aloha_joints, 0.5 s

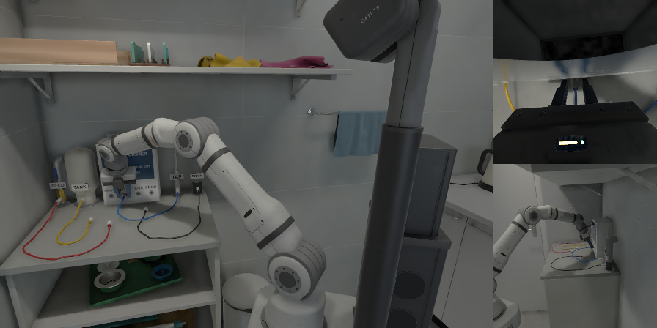R joints 18 41 67 -22 55 55, 729 -288 51, 20 -38 -90, -89 -46 0, 28. Torso joints 266. Base. Camera 45 600 488, 22 -93 -29, -97 -23 1
[0.314, 0.724, 1.161, -0.377, 0.963, 0.952, 0.25, 0.266, 0.000, 0.000, 0.000]

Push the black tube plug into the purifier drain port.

[0.306, 0.650, 1.243, -0.382, 0.958, 0.965, 0.25, 0.266, 0.000, 0.000, 0.000]
